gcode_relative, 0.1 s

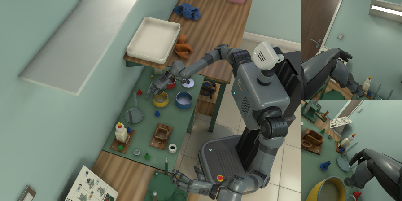R 540 -278 114, 40 3 -92, 80 47 36, 27, tips 17 17 123, 26 76 125, 6 44 75, -13 40 67. L 525 331 338, 32 -89 -31, -91 -20 -36, 96, tips 17 13 122, 29 -106 124, 6 -107 125, -18 -107 121. Base. Camera 734 793 1564, -9 -58 -81, -98 19 -3

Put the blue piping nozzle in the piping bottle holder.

T1 G91 G1 X-3.4 Y2.7 Z-3.4 A5.4 B7.0 C-1.8 S26.1
